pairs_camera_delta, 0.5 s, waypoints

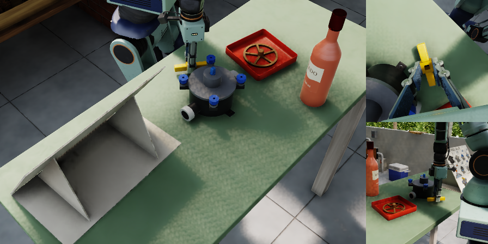R 23 -183 1400, -1 65 76, -17 -75 64, 25. Camera 992, 0 -64 -77

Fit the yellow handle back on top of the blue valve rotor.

position x=+12 y=-44 z=-90 rotation rx=-0.2 ry=-10.4 rz=-12.2 grip=-8
